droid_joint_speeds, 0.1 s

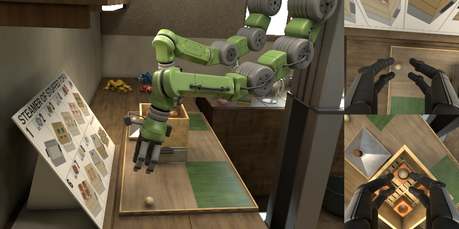R joints -30 22 38 47 113 153 7, 516 39 989, -10 -10 -99, -73 68 0, 32, tips 18 -24 147, 18 24 147, -18 24 147, -18 -23 146. L joints 23 19 33 47 154 101 -141, 625 400 926, 27 1 -96, 5 -100 0, 31, tips 18 24 147, 18 -24 147, -18 -23 147, -18 23 147. Torso joints 809. Base. Camera 643 1201 1369, -11 -93 -34, -99 11 4

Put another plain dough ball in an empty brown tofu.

[0.15, -0.21, 0.50, -0.24, -0.17, 0.03, -0.87, 0.75, 0.000, 0.000, 0.000, 0.000, 0.000, 0.000, 0.000, 0.000, 0.000, 0.000, 0.000, 0.000, 0.02, 0.09, -0.26, -0.18, -0.08, -0.17, 0.50, 0.75, 0.000, 0.000, 0.000, 0.000, 0.000, 0.000, 0.000, 0.000, 0.000, 0.000, 0.000, 0.000, 0.000, 0.000, 0.000, 0.00]
